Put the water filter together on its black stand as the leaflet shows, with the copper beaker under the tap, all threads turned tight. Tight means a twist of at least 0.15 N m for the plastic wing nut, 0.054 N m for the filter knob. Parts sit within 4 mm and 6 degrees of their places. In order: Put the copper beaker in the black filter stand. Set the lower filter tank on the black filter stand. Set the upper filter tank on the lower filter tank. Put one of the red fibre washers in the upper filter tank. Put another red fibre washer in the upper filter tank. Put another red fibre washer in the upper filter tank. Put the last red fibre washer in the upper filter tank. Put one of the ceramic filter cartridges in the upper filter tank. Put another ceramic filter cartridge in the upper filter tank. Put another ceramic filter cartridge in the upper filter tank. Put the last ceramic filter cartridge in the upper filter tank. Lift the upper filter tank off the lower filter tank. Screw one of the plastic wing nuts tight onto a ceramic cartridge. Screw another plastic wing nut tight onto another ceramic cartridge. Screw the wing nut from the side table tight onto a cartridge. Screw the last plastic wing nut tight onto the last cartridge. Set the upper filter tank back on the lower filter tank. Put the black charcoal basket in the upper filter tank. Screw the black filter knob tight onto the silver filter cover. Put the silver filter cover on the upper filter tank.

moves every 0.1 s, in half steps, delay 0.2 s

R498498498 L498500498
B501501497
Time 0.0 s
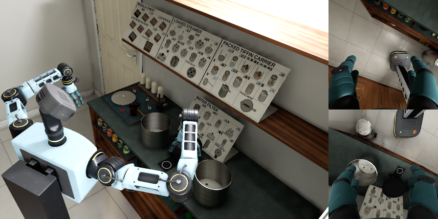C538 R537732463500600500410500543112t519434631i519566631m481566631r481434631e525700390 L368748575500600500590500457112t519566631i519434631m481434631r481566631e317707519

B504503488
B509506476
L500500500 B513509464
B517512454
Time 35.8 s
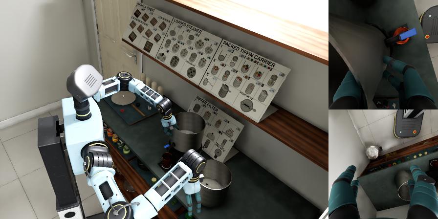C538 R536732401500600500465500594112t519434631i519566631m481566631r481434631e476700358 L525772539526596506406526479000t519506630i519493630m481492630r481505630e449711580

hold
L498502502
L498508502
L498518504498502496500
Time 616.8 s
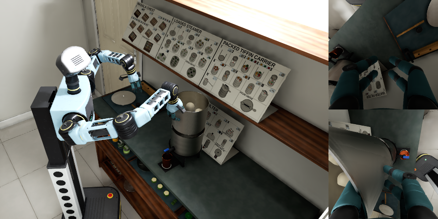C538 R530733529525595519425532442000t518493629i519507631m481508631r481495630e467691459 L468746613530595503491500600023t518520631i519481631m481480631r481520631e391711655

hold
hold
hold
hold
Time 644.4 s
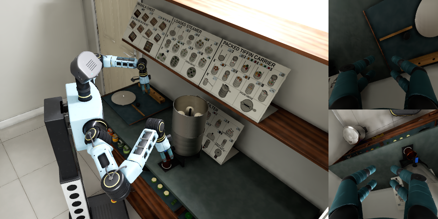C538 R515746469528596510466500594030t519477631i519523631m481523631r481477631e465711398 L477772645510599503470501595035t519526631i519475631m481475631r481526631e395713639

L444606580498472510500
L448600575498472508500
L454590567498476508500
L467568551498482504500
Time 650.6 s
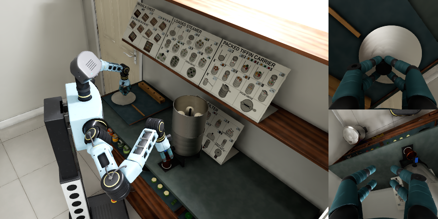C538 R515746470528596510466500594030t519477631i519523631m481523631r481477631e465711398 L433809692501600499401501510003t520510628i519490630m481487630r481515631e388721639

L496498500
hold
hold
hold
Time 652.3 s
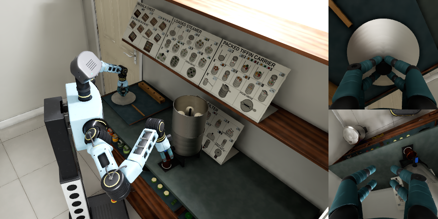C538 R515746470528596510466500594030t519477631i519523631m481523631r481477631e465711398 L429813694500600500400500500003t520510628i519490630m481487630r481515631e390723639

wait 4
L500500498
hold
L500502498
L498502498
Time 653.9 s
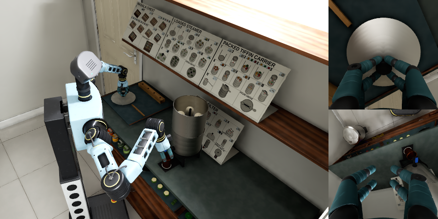C538 R515746470528596510466500594030t519477631i519523631m481523631r481477631e465711398 L429814694500600500400500500003t520509628i519490630m481488630r481514630e391723639

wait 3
L500500498
L500498498
L498498498
L498496498
L498496496
hold
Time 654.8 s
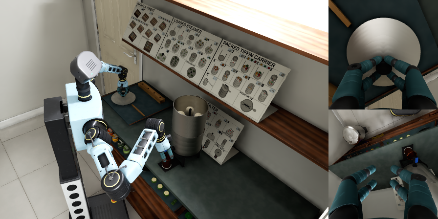C538 R515746470528596510466500594030t519477631i519523631m481523631r481477631e465711398 L429814694500600500400500500003t520509628i519490630m481488630r481514630e391723639

L498500496
hold
L498502498
L498502498
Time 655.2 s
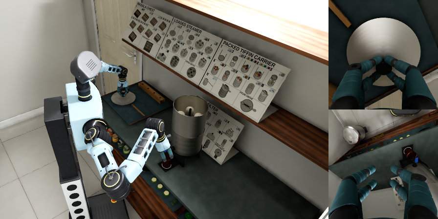C538 R515746470528596510466500594030t519477631i519523631m481523631r481477631e465711398 L429814694500600500400500500003t520509628i519490630m481488630r481514630e390723639

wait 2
L496500498
L496498500
L496498502
L496496502
L500496502
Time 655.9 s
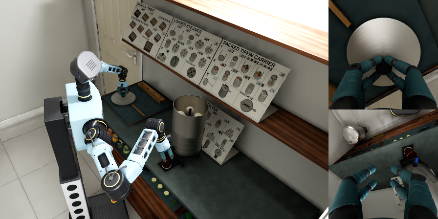C538 R515746469528596510466500594030t519477631i519523631m481523631r481477631e465711398 L429814694500600500400500500003t520509628i519490630m481488630r481514630e390723639

hold
L500500500
hold
L498502498
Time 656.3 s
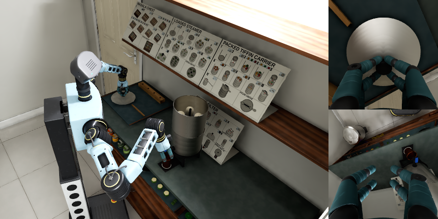C538 R515746470528596510466500594030t519477631i519523631m481523631r481477631e465711398 L429814695500600500400500500003t520509628i519490630m481488630r481514630e391723639

L498502498
hold
L498504498
L500502498
L502500496
L502498496
hold
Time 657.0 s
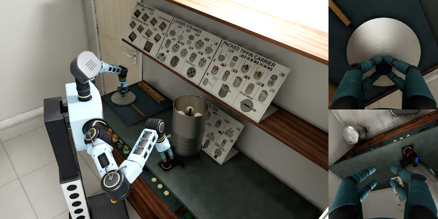C538 R515746469528596510466500594030t519477631i519523631m481523631r481477631e465711398 L429814695500600501400500500003t520509628i519490630m481488630r481515630e391723639

L502496494
hold
L498498496
L496500498
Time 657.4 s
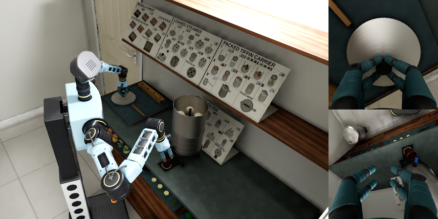C538 R515746470528596510466500594030t519477631i519523631m481523631r481477631e465711398 L430814694500600500400500500003t520509628i519490630m481489629r481515631e391723639

hold
L496502498
hold
L498504498
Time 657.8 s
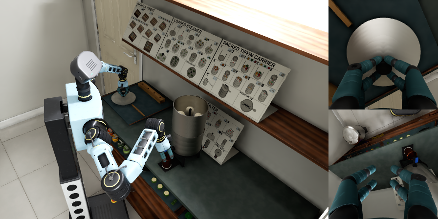C538 R515746469528596510466500594030t519477631i519523631m481523631r481477631e465711398 L430814694500600500400500500003t520509628i519490630m481488629r481514630e391723639

hold
L498500496
L496498494
hold
L496496494
L496496498
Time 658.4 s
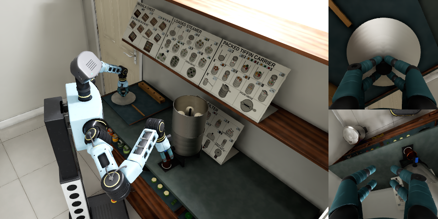C538 R515746470528596510466500594030t519477631i519523631m481523631r481477631e465711398 L430814694500600500400500500003t520509628i519490630m481488630r481514630e391723639

hold
L498500500
hold
L498502500
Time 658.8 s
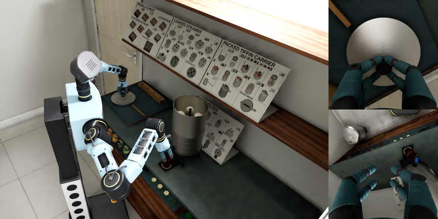C538 R515746470528596510466500594030t519477631i519523631m481523631r481477631e465711398 L429814694500600500400500500003t520509628i519490630m481488629r481514630e390723639

L498502498
hold
L500502500
L500504500
hold
L500502500
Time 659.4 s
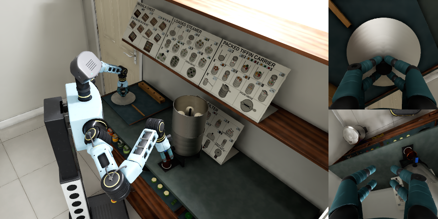C538 R515746469528596510466500594030t519477631i519523631m481523631r481477631e465711398 L429814694500600500400500500003t520509628i519490630m481489629r481514630e390723639

hold
L498500498
L496498500
L498498502
L498500502
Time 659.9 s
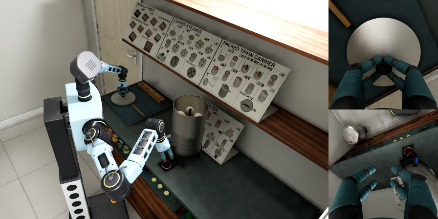C538 R515746469528596510466500594030t519477631i519523631m481523631r481477631e466711398 L429814694499600500400499500003t520509628i519490630m481489629r481515630e391723639

hold
L500502498
L500504496
L498504496
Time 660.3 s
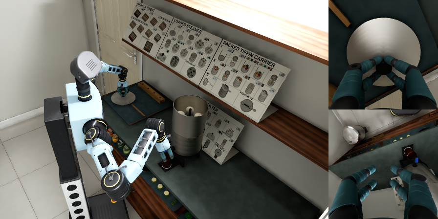C538 R515746469528596510466500594030t519477631i519523631m481523631r481477631e465711398 L429814694500600500400500500003t520509628i519490630m481489629r481514630e391723639

L496502496
L496500496
L498498498
hold
L500500498
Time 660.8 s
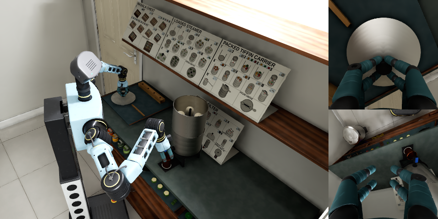C538 R515746470528596510466500594030t519477631i519523631m481523631r481477631e465711398 L429814694500600501400500500003t520509628i519490630m481489629r481514630e390723639

L500502498
hold
L498502498
L496502498
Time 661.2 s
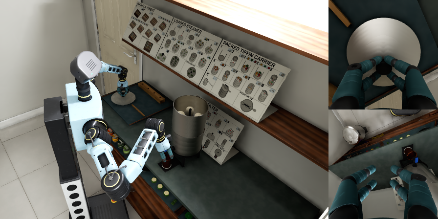C538 R515746469528596510466500594030t519477631i519523631m481523631r481477631e465711398 L429814694500600500400500500003t520509628i519490630m481489629r481515630e391723639

L496500500
L496498500
L496498502
L498496502
L500496498
L500498498
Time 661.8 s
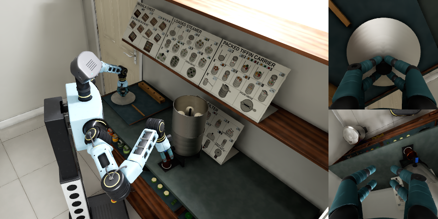C538 R515746469528596510466500594030t519477631i519523631m481523631r481477631e465711398 L429814694500600500400500500003t520509628i519490630m481489629r481514630e390723638

L500500496
hold
L498502498
hold
L500504498
L500502498
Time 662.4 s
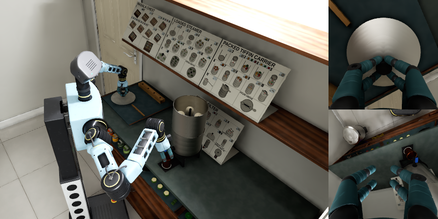C538 R515746470528596510466500594030t519477631i519523631m481523631r481477631e465711398 L429814695500600500400500500003t520509628i519490630m481489629r481515630e391723639

L500500500
L502498500
hold
L500500498m500519490
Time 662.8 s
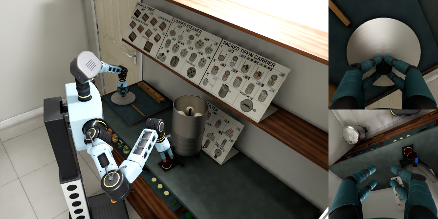C538 R515746469528596510466500594030t519477631i519523631m481523631r481477631e465711398 L429814695499600500400499500003t520509628i519490630m481489629r481515630e391724638

L498502498
hold
L498504498
L498502498
L502500498
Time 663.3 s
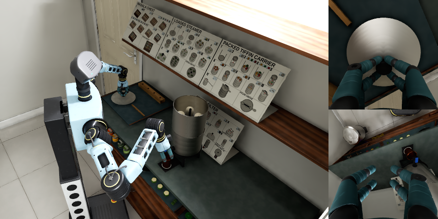C538 R515746469528596510466500594030t519477631i519523631m481523631r481477631e465711398 L429814695500600500400500500003t520509628i519490630m481489629r481514630e391724639

hold
L502498496
L502496496
L500498496
L498498498
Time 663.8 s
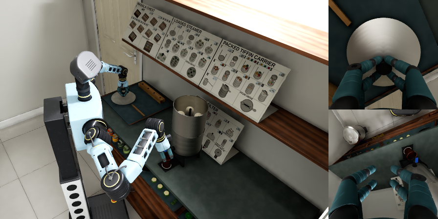C538 R515746470528596510466500594030t519477631i519523631m481523631r481477631e465711398 L430814695500600500400500500003t520509628i519490630m481489629r481515631e391724639

L496500498
L496502498
hold
hold
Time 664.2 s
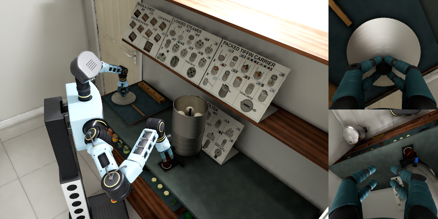C538 R515746470528596510466500594030t519477631i519523631m481523631r481477631e465711398 L430814694500600500400500500003t520509628i519490630m481489629r481514630e391723639

L498502498
L500500496
L496498496
L496500496
hold
L498502498
hold
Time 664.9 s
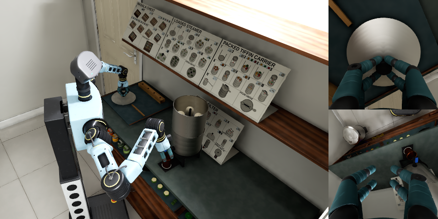C538 R515746470528596510466500594030t519477631i519523631m481523631r481477631e465711398 L430814694500600500400500500003t520509628i519490630m481488629r481514630e391723639

hold
L498500494
L500500492
L500498492
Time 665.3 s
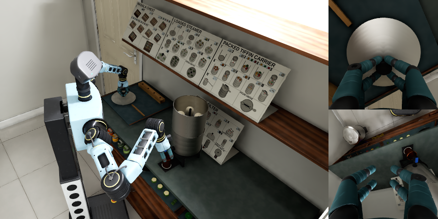C538 R515746469528596510466500594030t519477631i519523631m481523631r481477631e465711398 L430814694500600500400500500003t520509628i519490630m481489629r481514630e391724639

L498496492
L496496496
L496498500
L498500502
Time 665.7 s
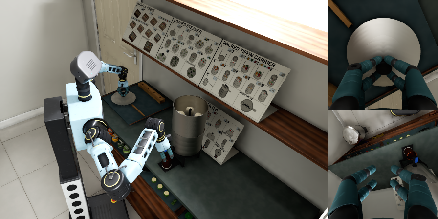C538 R515746470528596510466500594030t519477631i519523631m481523631r481477631e465711398 L430814694500600500400500500003t520509628i519490630m481489629r481514630e390723639

L498502500
hold
L498504498
L500502498
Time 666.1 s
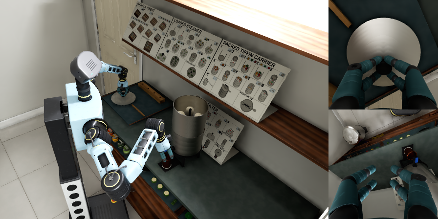C538 R515746469528596510466500594030t519477631i519523631m481523631r481477631e465711398 L429814694500600500400500500003t520509628i519490630m481489629r481514630e390723638

L500502496
L498500494
L498498492
L498498494
L496496494
L496496496
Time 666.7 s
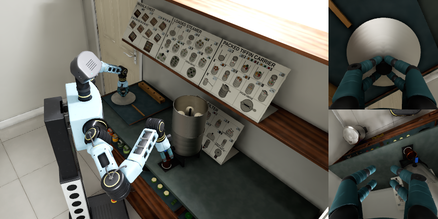C538 R515746470528596510466500594030t519477631i519523631m481523631r481477631e465711398 L429814694500600500400500500003t520509628i519490630m481489629r481514630e390723639

L496498498
hold
L498500500
L500502500
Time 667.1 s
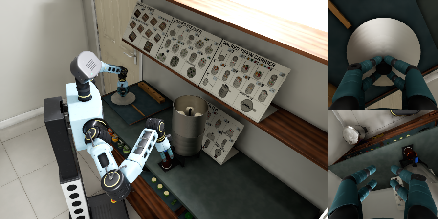C538 R515746470528596510466500594030t519477631i519523631m481523631r481477631e465711398 L429814693500600500400500500003t520509628i519490630m481489629r481514630e389723639

hold
L498504500
L498504498
hold
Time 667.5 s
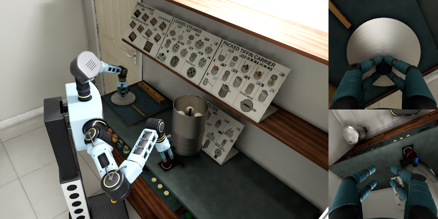C538 R515746469528596510466500594030t519477631i519523631m481523631r481477631e465711398 L429814693500600500400500500003t520509628i519490630m481489629r481514630e390723638

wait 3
L496502500
L494500500
hold
L494498502
L494496502
L496498500
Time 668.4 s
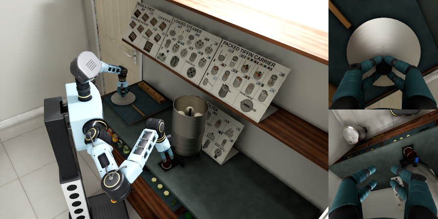C538 R515746469528596510466500594030t519477631i519523631m481523631r481477631e465711398 L429814693500600500400500500003t520509628i519490630m481489629r481514630e390723638

hold
L500500496
L500502496
hold
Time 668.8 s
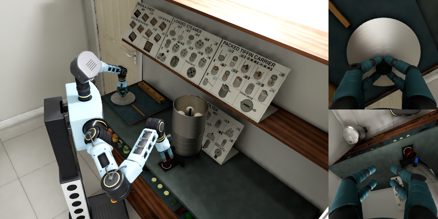C538 R515746470528596510466500594030t519477631i519523631m481523631r481477631e465711398 L429814694500600500400500500003t520509628i519490630m481489629r481514630e389723638

L498504498
L500502496
hold
L500502498
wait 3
L498498500
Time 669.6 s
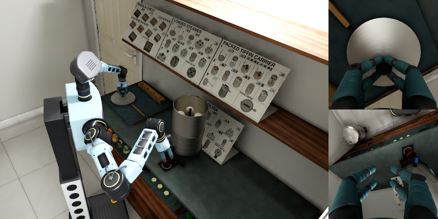C538 R515746469528596510466500594030t519477631i519523631m481523631r481477631e465711398 L429814694500600500400500500003t520509628i519490630m481489629r481515630e390723639

L500498500
hold
L500500500
L500502498
L498504498
hold
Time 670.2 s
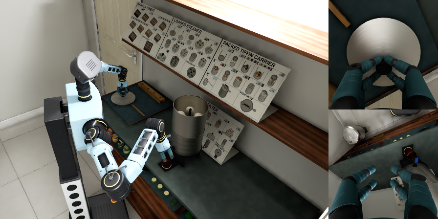C538 R515746470528596510466500594030t519477631i519523631m481523631r481477631e465711398 L429814694500600500400500500003t520509628i519490630m481489629r481514630e390723638

hold
hold
L498504498498506500500
L498506498498544500500
L498506498498588500500
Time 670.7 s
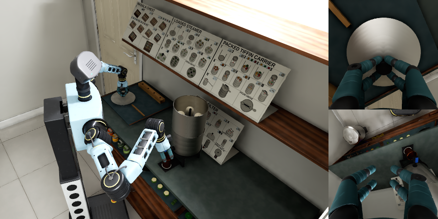C538 R515746469528596510466500594030t519477631i519523631m481523631r481477631e465711398 L429814694500600500400500500003t520509628i519490630m481489629r481514630e390723638

L496506498498620498500
L496506498498634498500
L496506500500638500500
L496506500500638500500
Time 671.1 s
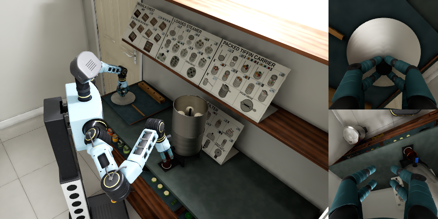C538 R515746469528596510466500594030t519477631i519523631m481523631r481477631e465711398 L429814694500600500407500537003t520509628i519490630m481489629r481514630e390724638

L498506500500638500500
L498506500498638500500
L498506502500638500500
L498506502500638500500
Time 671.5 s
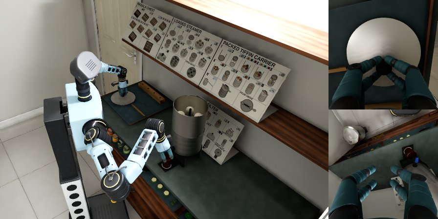C538 R515746469528596510466500594030t519477631i519523631m481523631r481477631e466711398 L428814694500600500461500592003t520509628i519490630m481489629r481514630e390724638

L498506502500638500500
L500506502500640500500
L500506502500640500500
L500506502500638500500
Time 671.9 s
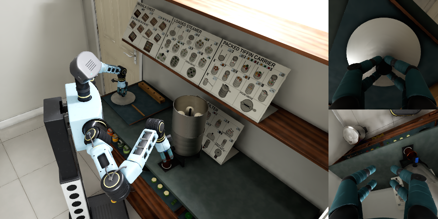C538 R515746469528596510466500594030t519477631i519523631m481523631r481477631e466711398 L428814694501600500539500592003t520509628i519490630m481488629r481514630e389724638

L502506502500638500500
L502506500500638500500
L502506500502638500500e506498502
L502506500502638500500
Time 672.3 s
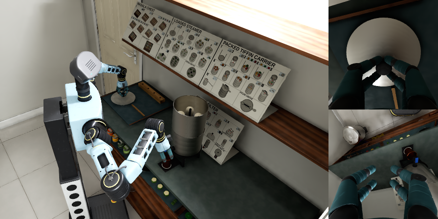C538 R515746469528595510466500594030t519477631i519523631m481523631r481477631e466711398 L428814694501600500593500536003t520509628i519490630m481488629r481514630e390725638

L502506500500638500500
L502506498500640500500
L502506498500640500500
L502506498500640500500
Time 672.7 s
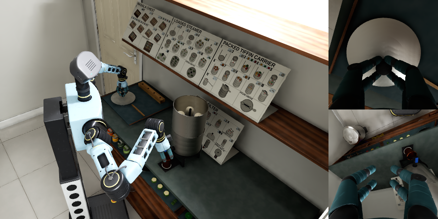C538 R515746469528595510466500594030t519477631i519523631m481523631r481477631e466711398 L428814694500600500591500458003t520509628i519490630m481488629r481514630e390725638

L502506496500638500500
L502506496500638500500
L502506496500638498500
L502506496500632498500
